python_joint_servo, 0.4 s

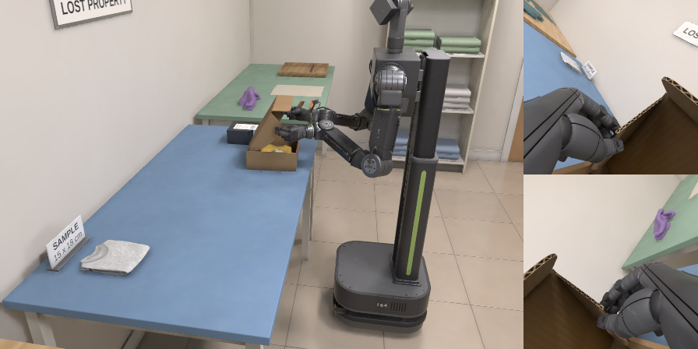R joints 2 17 -38 117 -63 -60 159, 514 -115 185, 92 38 -2, 38 -92 -1, 0, tips 12 34 105, 20 46 105, 5 47 106, -9 36 47, -18 35 43. L joints 0 14 -38 117 111 66 -21, 501 122 186, 96 -28 -1, -28 -96 0, 2, tips 12 -35 104, 19 -49 106, 5 -51 103, -9 -36 47, -18 -35 43. Torso joints 755. Base. Camera 227 1909 821, 17 -89 -42, -98 -19 -1
right.servo_j([0.033, 0.304, -0.666, 2.048, -1.099, -1.055, 2.778])
right.gripper.move(0.000)
right.move_thumb(0.012, 0.034, 0.105)
right.move_index(0.020, 0.046, 0.105)
right.move_middle(0.005, 0.047, 0.106)
right.move_ring(-0.009, 0.036, 0.047)
right.move_little(-0.018, 0.035, 0.043)
left.servo_j([0.000, 0.248, -0.672, 2.050, 1.936, 1.145, -0.359])
left.gripper.move(0.002)
left.move_thumb(0.012, -0.035, 0.104)
left.move_index(0.019, -0.049, 0.106)
left.move_middle(0.005, -0.051, 0.103)
left.move_ring(-0.009, -0.036, 0.047)
left.move_little(-0.018, -0.035, 0.043)
torso.move(0.755)
base.move(0.000, 0.000, 0.000)

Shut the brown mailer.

right.servo_j([0.021, 0.330, -0.685, 2.056, -1.081, -1.062, 2.786])
right.move_thumb(0.015, 0.052, 0.097)
right.move_index(0.017, 0.036, 0.101)
right.move_middle(0.005, 0.036, 0.100)
right.move_little(-0.018, 0.035, 0.042)
left.servo_j([-0.023, 0.260, -0.676, 2.051, 1.947, 1.133, -0.352])
left.gripper.move(0.000)
left.move_thumb(0.013, -0.048, 0.099)
left.move_index(0.016, -0.033, 0.100)
left.move_middle(0.005, -0.052, 0.102)
left.move_ring(-0.009, -0.035, 0.047)
left.move_little(-0.018, -0.035, 0.042)
